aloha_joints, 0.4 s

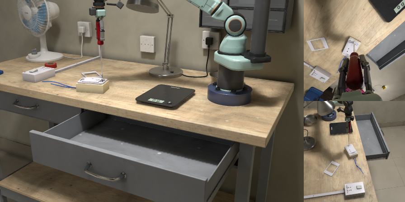R joints 28 52 -7 46 -31 80 -15, 458 -238 386, 1 -1 -100, -23 97 -1, 27. Camera 658 1141 617, -27 -90 -35, -96 29 0
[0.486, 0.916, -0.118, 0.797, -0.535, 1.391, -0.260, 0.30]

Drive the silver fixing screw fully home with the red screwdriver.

[0.537, 1.013, -0.105, 0.601, -0.994, 1.461, -0.943, 0.00]
